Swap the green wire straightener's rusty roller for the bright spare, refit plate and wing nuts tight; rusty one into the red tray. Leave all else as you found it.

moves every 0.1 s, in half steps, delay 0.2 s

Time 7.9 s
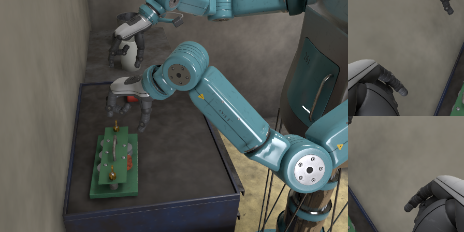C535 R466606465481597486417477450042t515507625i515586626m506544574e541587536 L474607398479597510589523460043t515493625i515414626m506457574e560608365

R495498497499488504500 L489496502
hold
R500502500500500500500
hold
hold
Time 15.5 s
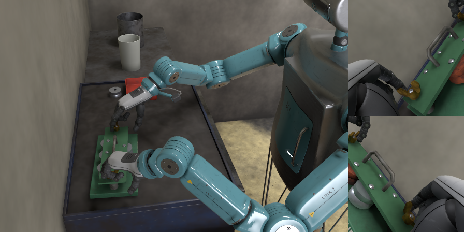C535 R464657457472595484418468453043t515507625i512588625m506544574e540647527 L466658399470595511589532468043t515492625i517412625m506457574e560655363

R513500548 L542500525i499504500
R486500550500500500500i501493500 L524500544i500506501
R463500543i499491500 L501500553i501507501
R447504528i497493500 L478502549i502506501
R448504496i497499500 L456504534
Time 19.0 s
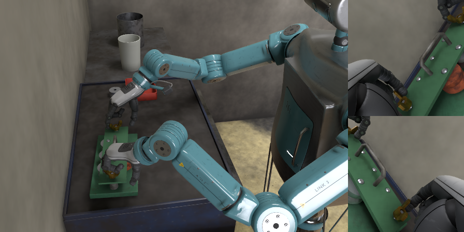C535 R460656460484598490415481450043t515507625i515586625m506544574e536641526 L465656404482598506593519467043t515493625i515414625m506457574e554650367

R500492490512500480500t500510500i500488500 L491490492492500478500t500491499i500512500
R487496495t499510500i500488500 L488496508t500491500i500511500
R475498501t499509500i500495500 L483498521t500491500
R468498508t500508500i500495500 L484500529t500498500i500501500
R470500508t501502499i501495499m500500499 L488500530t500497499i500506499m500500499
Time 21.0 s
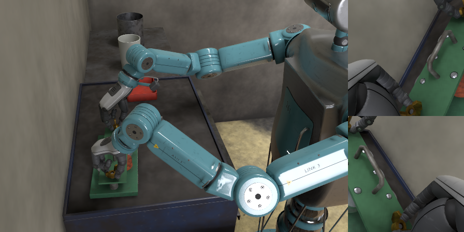C535 R456654457500600500413500450005t516532624i516560625m506544572e530629513 L461654405500600500594500466006t515471624i516442625m506457572e544636374

R499470524m500500497 L543470501m500500497e510506471
R497482546 L565484503m500500497e521520457
R494500560m500500497 L584498507
R495522562 L592510509500498498500t502489498m500500497
R496548548m500500497 L585532505
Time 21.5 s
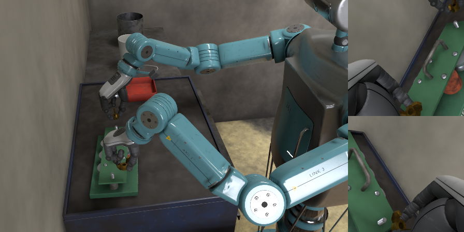C535 R456648463500600500413500450005t516532624i516560626m506544568e529626515 L471647405499600500594500466006t515471624i516443625m507456568e546637369

R498562530 L569554502m500500497
R499564514m500501498 L545566501
R499556506 L522568502
R500548502 L508560502t503489497m500499498
R500540500 L502548500
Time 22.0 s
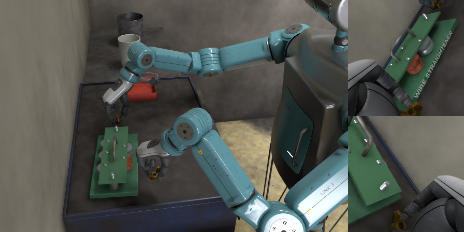C535 R455661472500600500413500450005t516532624i516560626m506544564e532633523 L488659407500600500594500467006t515470624i516443625m507456564e557650361

R500528500 L500534500
R500518500t501508498i501492497m500500499 L500524500t501492498i501508498
R500510500t500503499i500497499 L500512500t500497499i500503499
Rt500499500i500501500m500500501 L500504500500502500500t500501500i500499500m500500501
Rt500499500i500502500m500500501 Lt500501500
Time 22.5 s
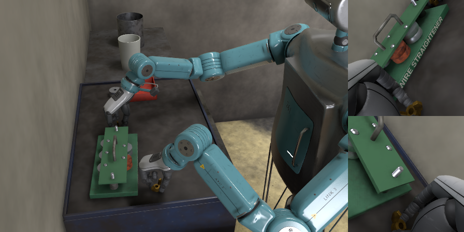C535 R455668472500600500413500450005t516532624i516560625m506545563e534638523 L489668407500600500594500467007t516471624i516443625m507455563e562656361

Rt500498500i500503500 Lt500502500i500498500
Rt500498500i500503500 Lt500502500i500497500
Rt500494500i500507500m500500501 Lt500506500i499491500m500501501
Rt499492500i499509500m500499505 Lt500507500i499488500m500501505
Rt499491500i498509500m500500505 Lt500507500i499488500m500501504
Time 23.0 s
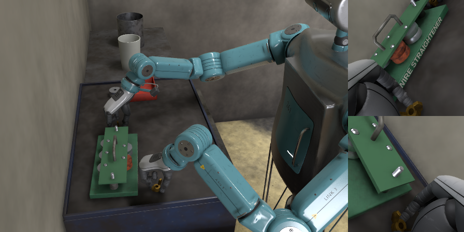C535 R455669472500600500413500450008t516530624i516562625m507545564e534638523 L489669407500600500594500466010t515473624i516441625m507455564e562656361

Rt499493500i498507500m500500506 Lt500506500i499491500
R500500500t500495501i499505501m500500502 L500498500t500501500m499500507
R500494500t500499501m500499505 L500486500t500496500i500501500
R500482500t501506500i501497500m500499503 L498466502t500490499i501508499m500500503
R500468500t501511498i501491498m499500500 L498442502500498500500t501487498i502512498m500500497
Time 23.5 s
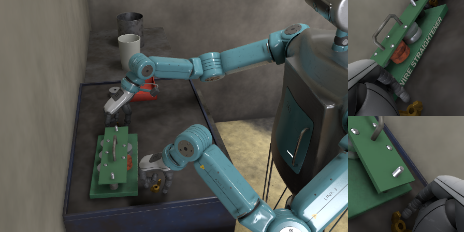C535 R455668472500600500413500450022t515521624i515572625m507544570e534638523 L489668407500600500594500466023t515479624i515427625m506457571e562656361

R502454500t501513497i502488497m500500497 L493422507500494500500t500500501i500500501m500500501
R504442503500498500500t500499500i500502500m500500502 L478410518500488500500t500502501i500498501
R505434507500494500500i499504501m500500502 L456416534500480500500t499504501i499496501
R512430513500492500500e491466516 L434442556500476500500i499501500e439434559
R517432516500490500500i499501501m500500501e494468521 L419470567500474500500t500496499i500503499m500499500e446424556
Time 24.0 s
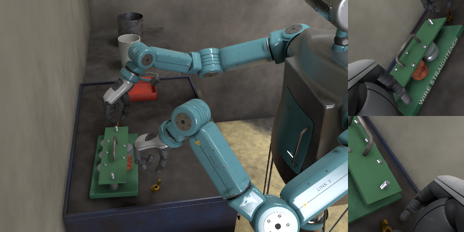C535 R456658473500600500414500449010t516530623i516567624m506543572e533634523 L486651409500600500596500472013t515473624i516432625m506457574e554648364

R519440516500490500500m500500501 L415490568500472500500t500499500i499500500e454424558
R519450516500490500500 L420498561500472502500t500501500i500501500e466436569
R518462514500488498500i500499500 L432502554500474502500t500498500i500502500
R514468513500490498500 L447502542500476502500t501493499i501507499m500500497
R511478508500492500500 L463504529502480502500t501490498i501509498
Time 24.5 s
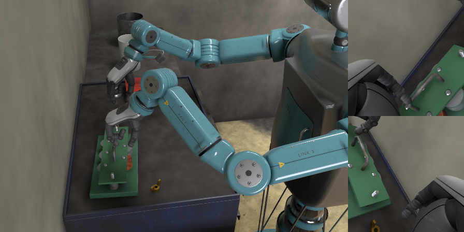C535 R460642477500600500419500442016t515525624i515570626m506543574e531627528 L466645425501600500600499495013t515472624i515433625m506456574e541629380

R507488506500494500500 L476504518502484502500t500501501i500501501m500500501e494476527
R504494503500496500500 Lt499501500i499499500
Lt499506501i499496501
hold
hold
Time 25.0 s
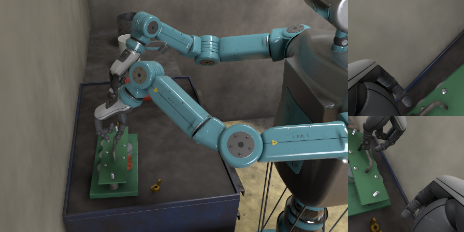C535 R462638479500600500422500437016t515525624i515569626m506543574e531625530 L459645431501600500600499509006t515468624i516437625m506456573e538621392

L500506500
L500512498
L501520496e500504488
L501524496500500502500e499504485
L500522498
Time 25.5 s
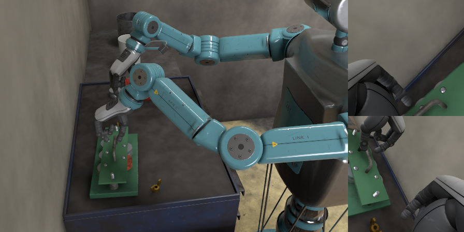C535 R462638479500600500422500437016t515525624i515569626m506543574e531625530 L459647431500600500600500509010t515471624i515436625m506456574e538622391

L500518498t500497500i500501500
Lt500495500i500504500
hold
Lt500496500i500504500
Lt500497500i500504500
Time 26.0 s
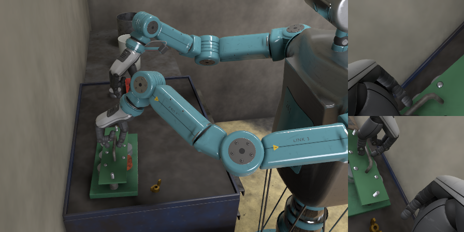C535 R462638478500600500422500437016t515525624i515569626m506543574e531625530 L459651430500600500600500509006t515468624i515438625m506456574e539624389

Lt500496500i500504500
Lt500501500i500504500
Li500504500
Li500505500
Li501505500
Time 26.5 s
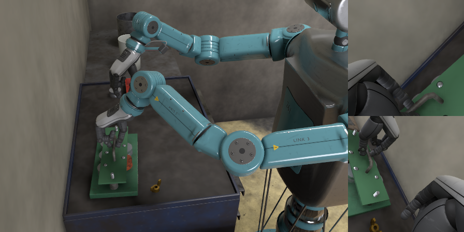C535 R462638478500600500422500437016t515525624i515569626m506543574e531625530 L459651430500600500600500509001t515466624i516443625m506456574e539624389

Lt500498500i500502500
Lt501493499i501505498m500500499
Rt500494500i500505500 L500496500t501488497i502509496m500500497
Rt500488500i500511500 L500490500t501486496i502512495
R500500500500502500500t500488500i500511500 L500478502m500500497
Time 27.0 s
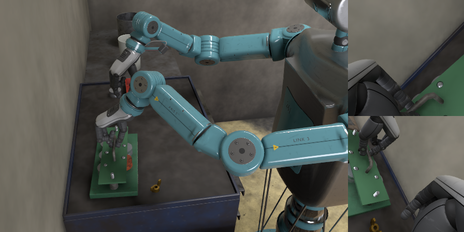C535 R462638478500600500422500437016t515525624i515569626m506543574e531625530 L459651430500600500600500509000t515465624i517448625m506456573e539624389

L500462502m500500497
L501454494i502512495m500500497
L504448478m500500497
L505456454498500500500m500500497
L505466425
